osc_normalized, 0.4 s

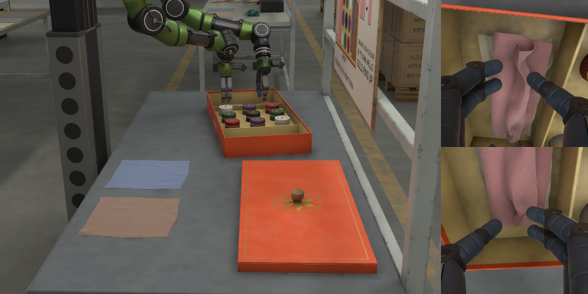R 406 159 871, -1 3 -100, 23 -97 -3, 27, tips 0 -22 146, 12 21 147, -12 21 147. L 553 194 871, 0 2 -100, 24 -97 -2, 27, tips 0 22 146, 12 -21 147, -12 -21 146. Base. Camera 672 -2089 1480, -12 93 -34, 99 12 -2

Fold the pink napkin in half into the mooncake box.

[-0.003, 0.009, 0.033, -0.023, -0.003, 0.001, 0.57, 0.000, 0.000, 0.000, 0.000, 0.000, 0.000, 0.000, 0.000, 0.000, -0.001, 0.008, 0.032, -0.026, -0.001, 0.000, 0.58, 0.000, 0.000, 0.000, 0.000, 0.000, 0.000, 0.000, 0.000, 0.000, 0.000, 0.000, 0.000]
